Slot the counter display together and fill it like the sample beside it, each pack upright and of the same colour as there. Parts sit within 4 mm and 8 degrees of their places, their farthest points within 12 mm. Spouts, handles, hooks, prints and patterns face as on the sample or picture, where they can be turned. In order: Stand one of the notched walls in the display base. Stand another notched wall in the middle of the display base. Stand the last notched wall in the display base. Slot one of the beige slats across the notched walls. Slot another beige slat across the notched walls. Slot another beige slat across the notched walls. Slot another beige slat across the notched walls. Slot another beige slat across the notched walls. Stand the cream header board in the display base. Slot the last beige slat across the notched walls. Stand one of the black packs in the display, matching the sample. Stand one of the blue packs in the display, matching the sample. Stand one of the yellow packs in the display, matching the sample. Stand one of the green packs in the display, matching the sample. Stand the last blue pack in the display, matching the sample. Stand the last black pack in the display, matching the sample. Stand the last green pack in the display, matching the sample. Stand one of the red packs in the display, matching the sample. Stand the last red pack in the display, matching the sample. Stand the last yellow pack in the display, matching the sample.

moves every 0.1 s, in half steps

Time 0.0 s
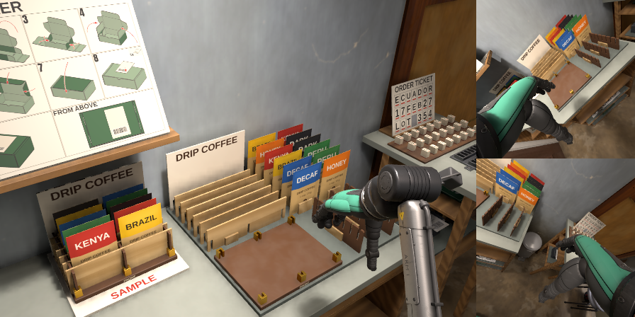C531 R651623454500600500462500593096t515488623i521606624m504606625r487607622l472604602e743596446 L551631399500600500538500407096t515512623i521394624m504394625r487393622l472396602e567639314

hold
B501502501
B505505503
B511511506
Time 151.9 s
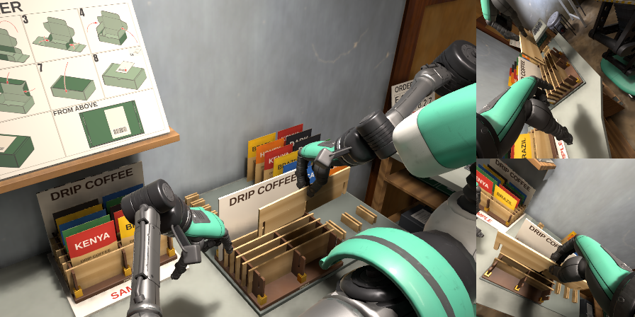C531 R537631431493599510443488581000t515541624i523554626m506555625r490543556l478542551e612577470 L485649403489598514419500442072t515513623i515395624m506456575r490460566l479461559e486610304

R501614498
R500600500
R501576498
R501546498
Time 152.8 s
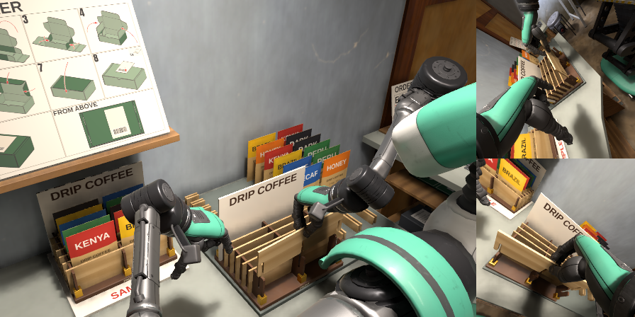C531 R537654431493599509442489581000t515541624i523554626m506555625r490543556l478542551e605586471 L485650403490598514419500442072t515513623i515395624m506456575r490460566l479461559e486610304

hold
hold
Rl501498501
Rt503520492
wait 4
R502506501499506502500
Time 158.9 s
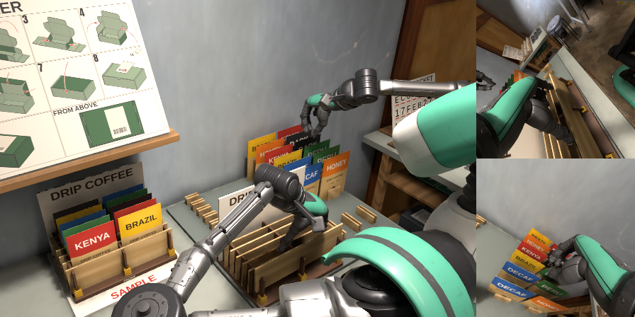C531 R549636514488598515444481581009t515535624i523559625m506559625r490540566l479539560e654598480 L537658432491598515418501443072t515512623i515395624m506456575r490460566l479461559e473623345

R517506606503498502500
R516516601506498502500e498508503
R515542582
R510564561
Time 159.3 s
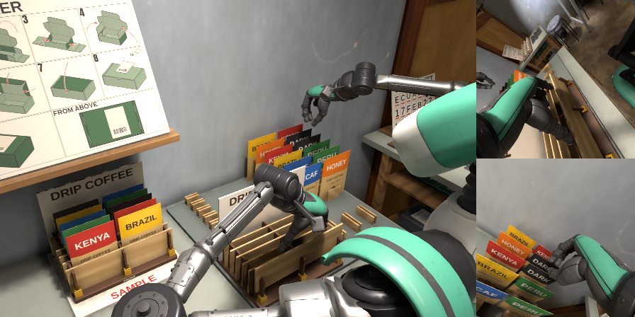C531 R552640534487598517443478579009t515535624i523559625m506559625r490540566l479539560e654600480 L537658432491598515418501443072t515512623i515395624m506456575r490460566l479461559e473623345

R505570534
R502556511
R500532500
hold
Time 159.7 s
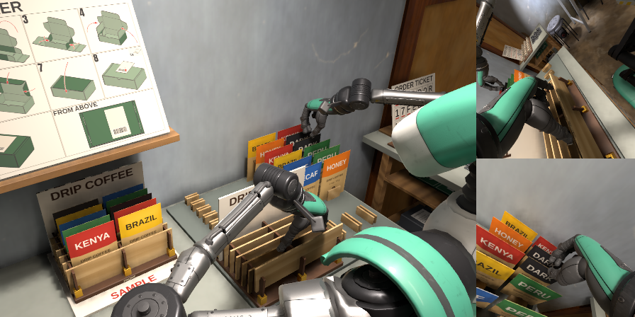C531 R553652539487598517443478579009t515535624i523559625m506559625r490540566l479539560e654604481 L537658432491598515418501443072t515512623i515395624m506456575r490460566l479461559e473623345

hold
hold
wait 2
R498498499 L498502499
hold
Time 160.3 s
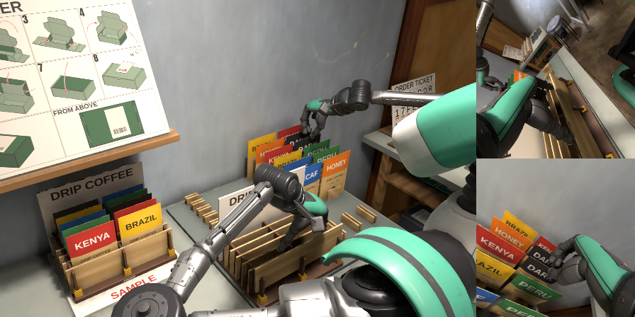C531 R553652538487598517443478579009t515535624i523559625m506559625r490540566l479539560e654604481 L537658432491598515418501443072t515512623i515395624m506456575r490460566l479461559e473624344

hold
hold
L500510500
L498520499
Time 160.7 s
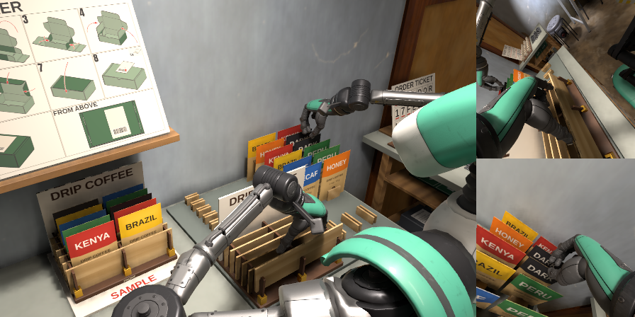C531 R553652538487598517443478579009t515535624i523559625m506559625r490540566l479539560e654604481 L537659432491598515418501443072t515512623i515395624m506456575r490460566l479461559e473624344

L498526499
L501526498
L503528500
L503532500499500502500
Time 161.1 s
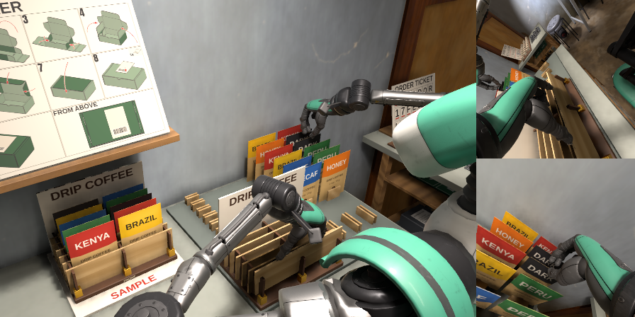C531 R553652538487598518443478579009t515535624i523559625m506559625r490540566l479539560e654604481 L537664432491598516418502443072t515513623i514393623m506456575r490460566l479461559e474626343

L502532501
L502528501
L500520500
L501516498
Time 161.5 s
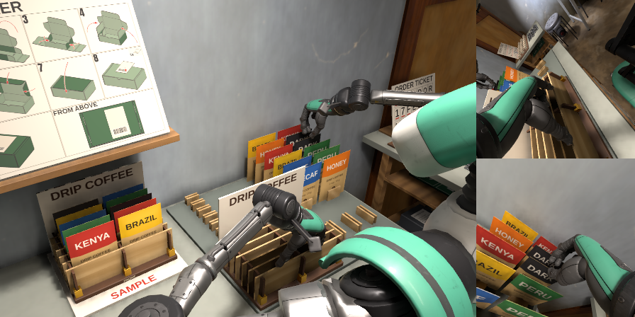C531 R553652538487598517443478579009t515535624i523559625m506559625r490540566l479539560e654604481 L537669432490598515417501444073t514513623i515394624m506456575r490460566l479461559e474628343

hold
L500510500
Lt502498501
hold
R500502500t500498500i500502500m500501500 Lt503497501
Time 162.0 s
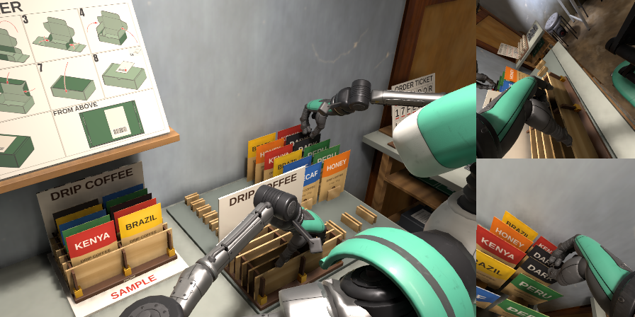C531 R553652538487598517443478579009t515535624i523559625m506559625r490540566l479539560e654604481 L537669432490598516417501444074t513514622i514394623m506456575r490460566l479461559e474628343

R500512500
R499524502 Lt504496501i502501500
R499532502 Lt504496502i502501501
R499530502 Lt504495502
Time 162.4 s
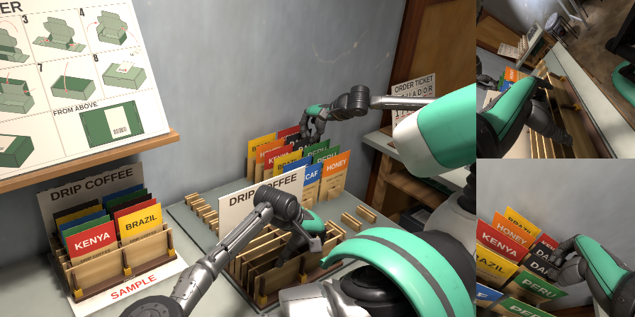C531 R553657538487598517443478579012t515533624i523560625m506560625r490540566l479539560e653606482 L537669432490598516417501444074t514514622i515393623m506456575r490460566l479461559e474628343

R500520500
hold
Lt504495502i502502501
Lt504494502
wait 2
R499500502 Li501503501
Lt504494502
hold
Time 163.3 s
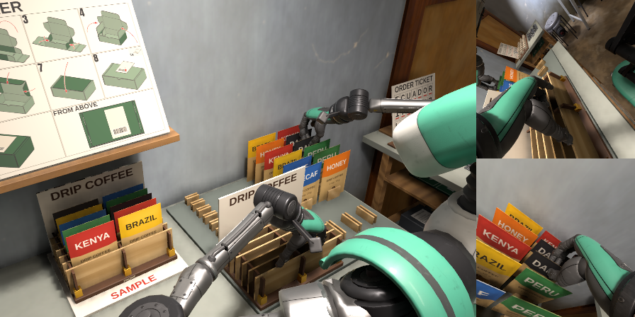C531 R553658538487598517443478579012t515533624i523560625m506560625r490540566l479539560e653607482 L537669432490598516417500444073t515513623i515393623m506456575r490460566l479461559e474628343

hold
Lt504493502
Li501504501
Rt500502500i500499500m499500500
Rt500503500i499498500m499497500
Rt500504500
Rt500504500i499498500m499497500 Li501506502
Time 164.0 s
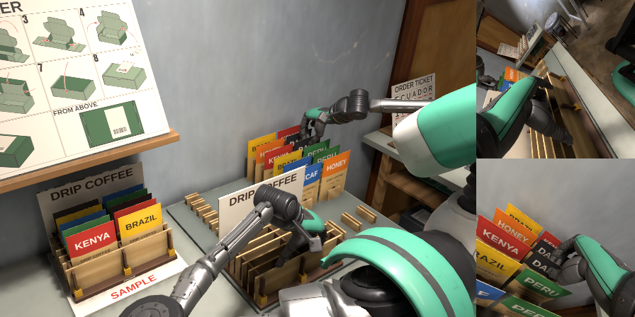C531 R553658538487598517443478579009t515535624i523559625m505559625r490540566l479539560e653607482 L537669432490598516417501444073t515513623i515393623m506456575r490460566l479461559e474628343

Rt500504500i499498500m499497500 Lt504492502i501508502
Ri499498500m499497500 Li501509503
Rt500501500i499498500 L498510499i501511503
Ri499498500 Lt504491503i501512504
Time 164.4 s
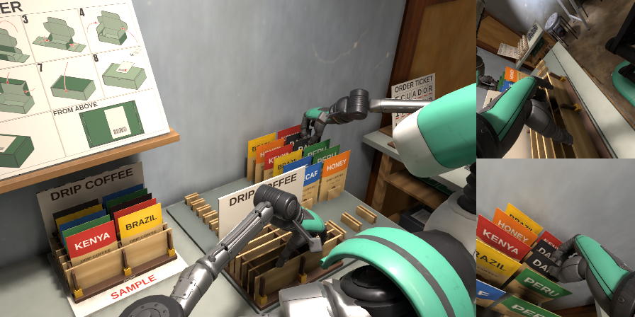C531 R553658538487598517443478579002t515539625i521557625m504555626r490540566l479539560e653607482 L537669432490598516417501444073t515513622i516394623m506456575r490460566l479461559e474628343

Ri500498500 Lt504492502i501514503
Ri500498500 Lt504493502i501514504
Ri500498500 Lt503494501
Lt503495501
hold
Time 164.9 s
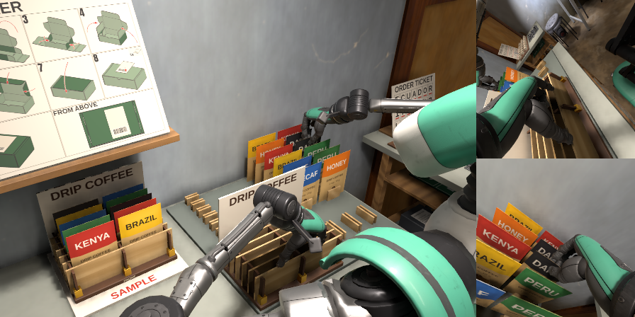C531 R553658538487598517443478579000t515539625i521554625m504555625r490540566l479539560e653607482 L537669432491598516417501444070t516512623i516398625m506456575r490460566l479461559e474628343

hold
L497508498
R499498502 L494492495t502497500
R499492502 L483474490
R500482500 L458472469i500506501
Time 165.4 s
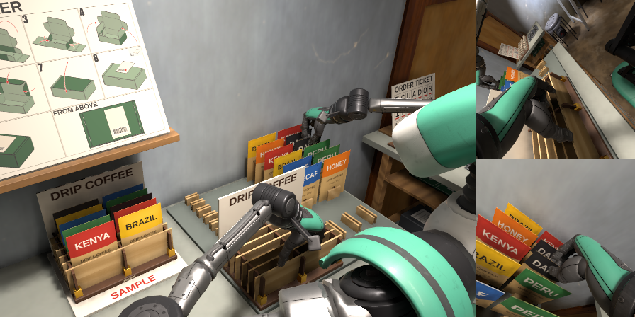C531 R553658539487598517443478579000t515539625i521554625m504555625r490540566l479539560e653606482 L536667431491598515417501444062t518509623i516407627m506456575r490460566l479461559e474627342

R501472498 L434480447t498503500i499492498
R500460497 L417488435i499487497
R500448497 L411486435t498503500i499488497
R500436500 L409480441
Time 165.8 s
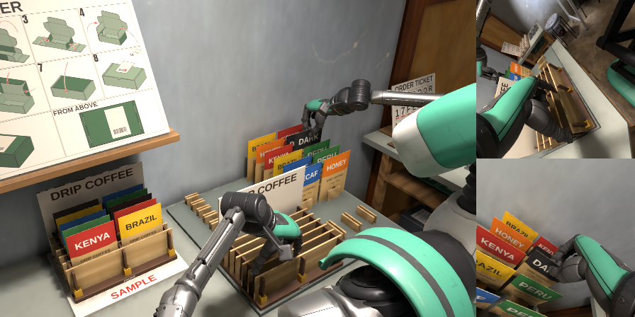C531 R553652538487598518443478579000t515539625i521554625m504555625r490540566l479539560e654604481 L523664421490598515418501443069t516511623i515398625m506456575r490460566l479461559e477620321

R502426501e498468496 L407474447i500498499
R500418500 L405466453499498502500i500499500
R500412500 L406460459
R500408500 L408456463
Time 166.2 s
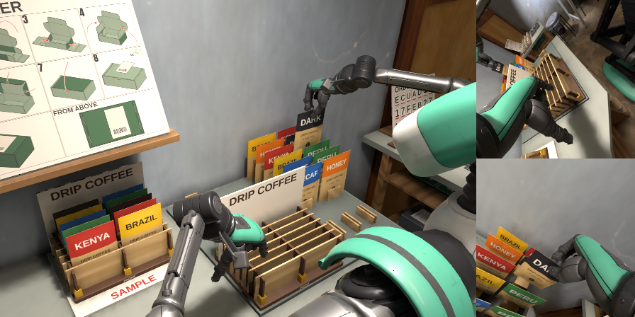C531 R553634539487598518443478579000t515539625i521554625m504555625r490540566l479539560e653598480 L501657410490598515418500443071t515512623i515395624m506456575r490460566l479461559e483612308

R500408500 L413456467
R500410497 L430466474
R500414493 L451476482498498499500
R505422484 L475486490
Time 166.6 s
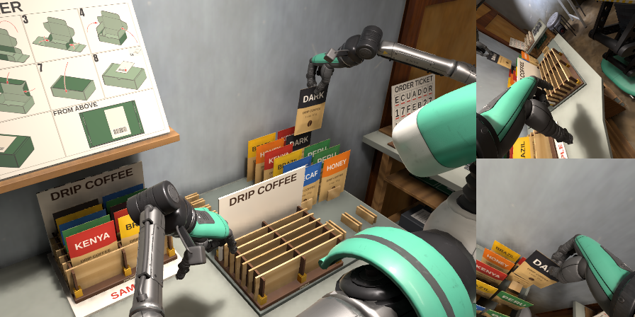C531 R553616538487598518443478579000t515539625i521554625m504555625r490540566l479539560e651593480 L486650404490598515418500442072t515512623i515395624m506456575r490460566l479461559e486610305

R507430473 L491494496
R513444462
R516458447
R519476432e535488486
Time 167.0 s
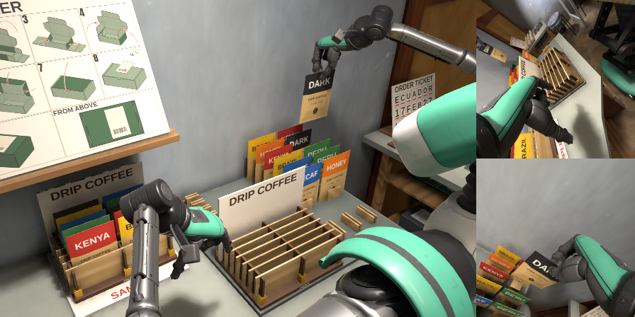C531 R554605532487597518443478579000t515539625i521554625m504555625r490540566l479539560e653589478 L485649404490598514419500442072t515512623i515394624m506456575r490460566l479461559e486610305

R522490419
R525502407
R526510400
R524516396
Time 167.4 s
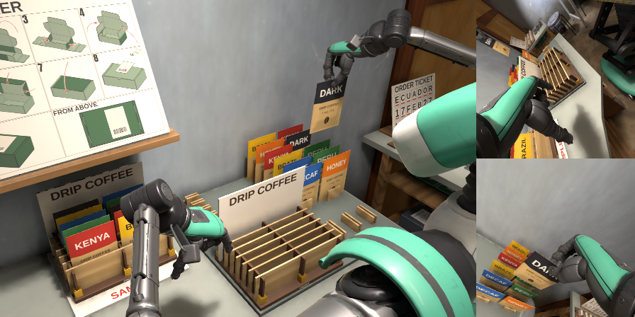C531 R560603513487597519443477579000t515539625i521554625m504554625r490540566l479539560e661589475 L485649404490598514419500442072t515512623i515394624m506456575r490460566l479461559e486610305

R519522395
R509524395498502499500
R500526398e502488494
R484528402e484478498
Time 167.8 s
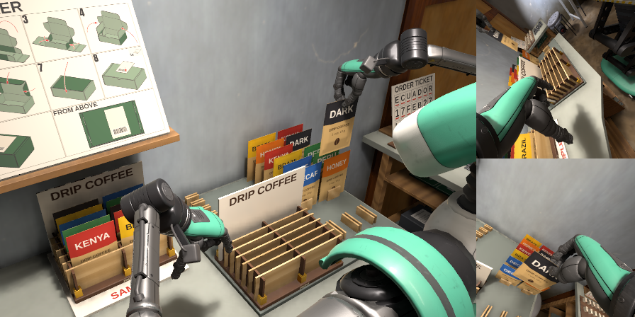C531 R562608492487597519444477580000t515539625i521554625m504555625r490540566l479539560e665589473 L485649404490598514419500442072t515512623i515394624m506456575r490460566l479461559e486610305

R468532408e468472504
R452534416
R440536422
R430536429
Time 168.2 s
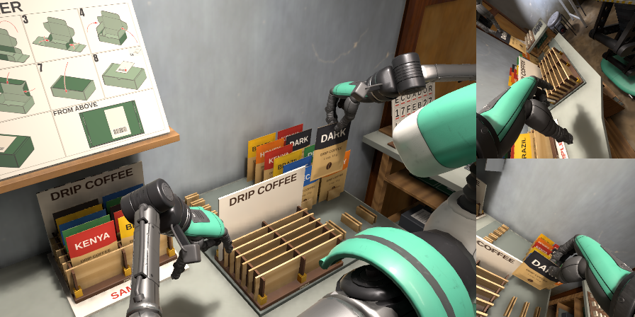C531 R554615474487598518444478580000t515539625i521554625m504555625r490540566l479539560e655583475 L485649404490598514419500442072t515512623i515394624m506456575r490460566l479461559e486610305

R421536435
R416538439
R411538443e388476491
R411538445
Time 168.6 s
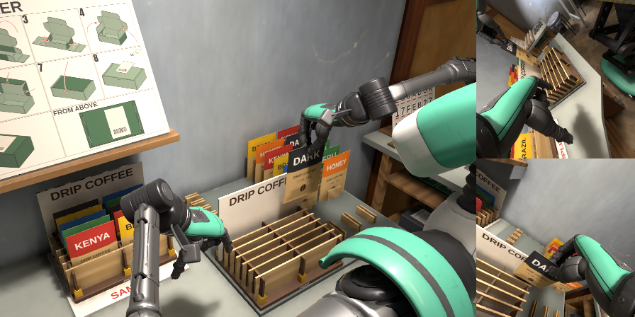C531 R537623461488598518444479580000t515539625i521554625m504555625r490540566l479539560e632577475 L485649404490598514419500442072t515512623i515394624m506456575r490460566l479461559e486610305

R414536448
R419534451
R424530455
R437526461
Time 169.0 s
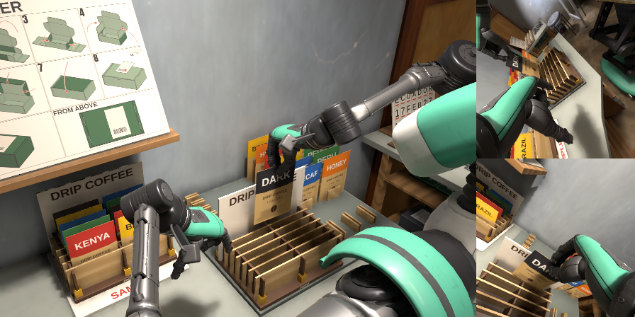C531 R520630451488598517444479580000t515539625i521554625m504555625r490540566l479539560e612577470 L485649404490598514419500442072t515512623i515394624m506456575r490460566l479461559e486610305

R447522467
R460516476
R473512483
R483506490
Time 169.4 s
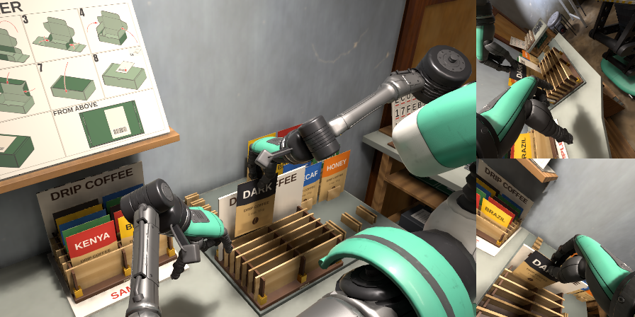C531 R512634445488598517444479580000t515539625i521554625m504554625r490540566l479539560e602578466 L485649404490598514419500442072t515512623i515394624m506456575r490460566l479461559e486610305

R489504495
hold
hold
hold
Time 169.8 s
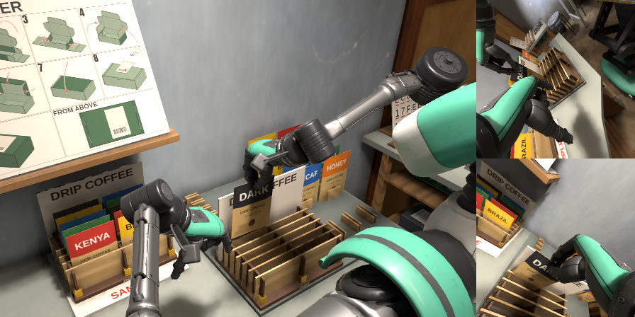C531 R510634445488598517444479580000t515539625i521554625m504554625r490540566l479539560e600579465 L485649404490598514419500442072t515512623i515394624m506456575r490460566l479461559e486610305

R503498500500502500500
hold
hold
hold
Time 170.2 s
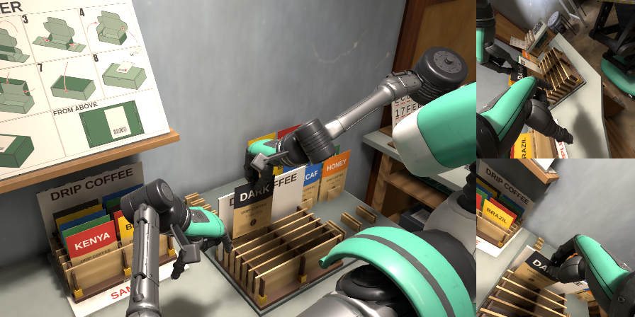C531 R510634445488598518444479580000t515539625i521554625m504554625r490540566l479539560e600579465 L485649404490598514419500442072t515512623i515394624m506456575r490460566l479461559e486610305

hold
R500500500
hold
hold
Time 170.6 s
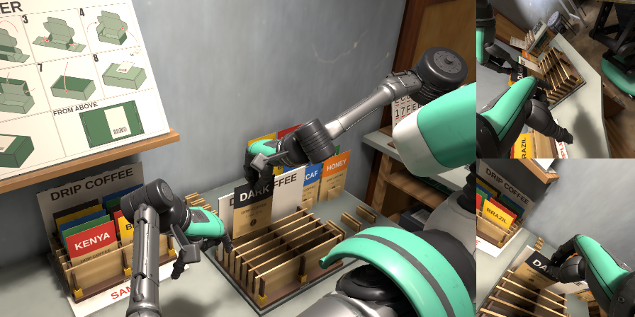C531 R510634445488598518444479580000t515539625i521554625m504554625r490540566l479539560e600579465 L485649404490598514419500442072t515512623i515394624m506456575r490460566l479461559e486610305

hold
hold
hold
hold
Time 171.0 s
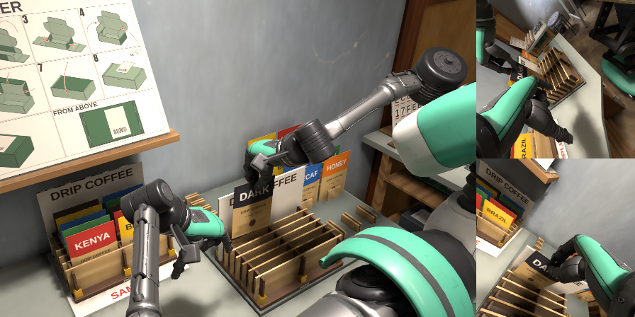C531 R510634445488598518444479580000t515539625i521554625m504554625r490540566l479539560e600579465 L485649404490598514419500442072t515512623i515394624m506456575r490460566l479461559e486610305

hold
hold
hold
hold
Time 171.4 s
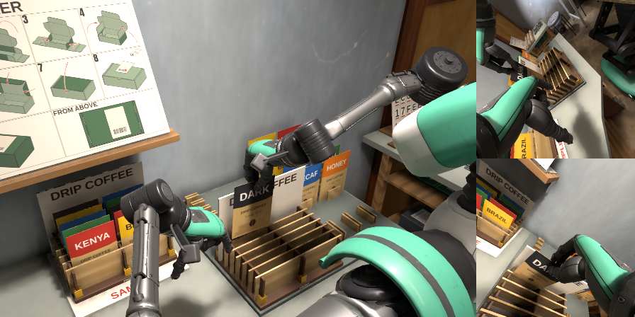C531 R510634445488598518444479580000t515539625i521554625m504554625r490540566l479539560e600579465 L485649404490598514419500442072t515512623i515394624m506456575r490460566l479461559e486610305

hold
hold
hold
hold
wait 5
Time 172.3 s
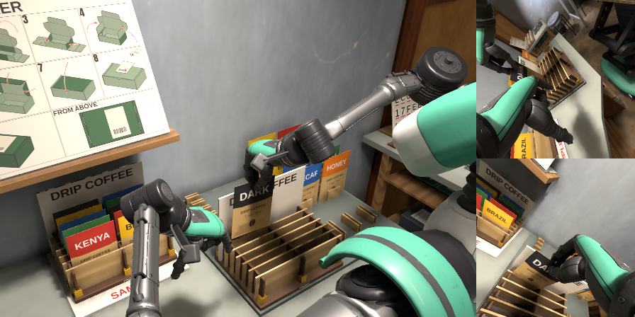C531 R510634445488598518444479580000t515539625i521554625m504554625r490540566l479539560e600579465 L485649404490598514419500442072t515512623i515394624m506456575r490460566l479461559e486610305

hold
hold
hold
hold
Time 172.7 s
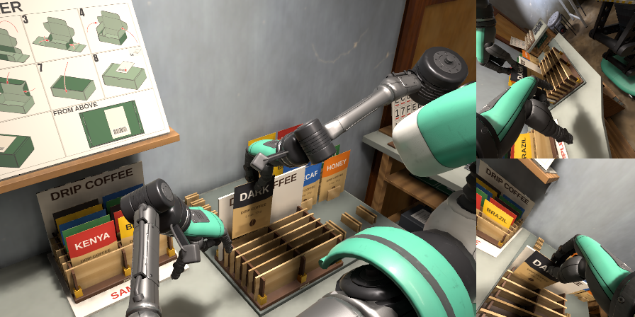C531 R510634445488598518444479580000t515539625i521554625m504554625r490540566l479539560e600579465 L485649404490598514419500442072t515512623i515394624m506456575r490460566l479461559e486610305

hold
hold
hold
hold
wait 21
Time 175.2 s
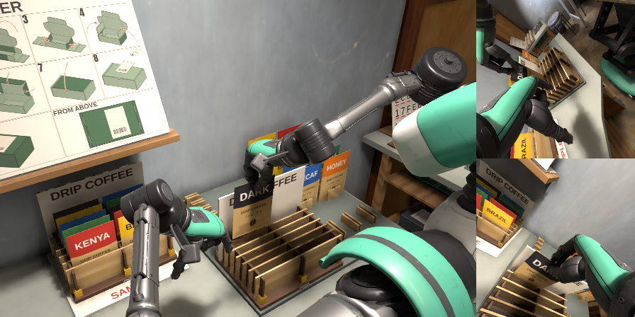C531 R510634445488598518444479580000t515539625i521554625m504554625r490540566l479539560e600579465 L485649404490598514419500442072t515512623i515394624m506456575r490460566l479461559e486610305

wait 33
R500502500
R501504498
R501508498
R501510498
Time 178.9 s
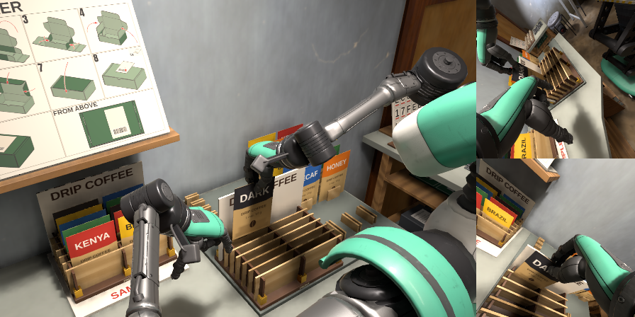C531 R510635445488598518444479580000t515539625i521554625m504554625r490540566l479539560e600579465 L485649404490598514419500442072t515512623i515394624m506456575r490460566l479461559e486610305

R501512498
R501512498
R501512498
R501510498
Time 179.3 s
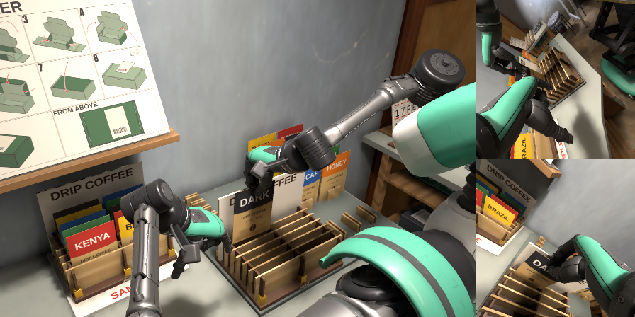C531 R511638444488598517444479580000t515539625i521554625m504554625r490540566l479539560e599580465 L485649404490598514419500442072t515512623i515394624m506456575r490460566l479461559e486610305

R501508498
R501506498
hold
hold
R500500500
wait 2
